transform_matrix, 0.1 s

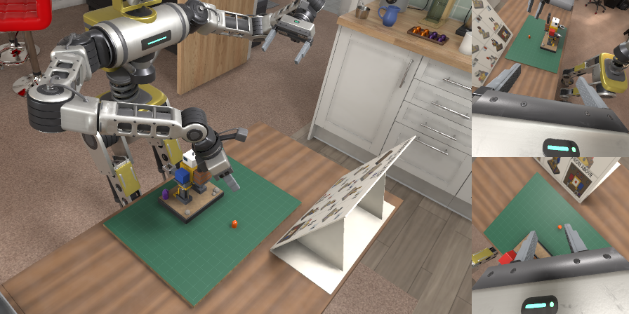R 528 -153 985, 28 41 -87, 81 -58 -1, 54. L 384 271 1142, 3 -80 -59, -100 -4 0, 110. Base. Camera 920 -766 1666, -41 65 -64, 79 60 10
right matrix: 0.511 0.811 0.284 0.528 0.701 -0.585 0.409 -0.153 0.498 -0.010 -0.867 0.985; gripper: 0.054
left matrix: 0.022 -0.999 0.029 0.384 -0.593 -0.036 -0.804 0.271 0.805 0.000 -0.593 1.142; gripper: 0.110
base: 0.000 0.000 0.000

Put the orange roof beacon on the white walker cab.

right matrix: 0.374 0.898 0.230 0.548 0.764 -0.439 0.473 -0.153 0.526 -0.001 -0.850 0.939
left matrix: 0.022 -0.999 0.029 0.384 -0.593 -0.036 -0.805 0.271 0.805 0.000 -0.593 1.142
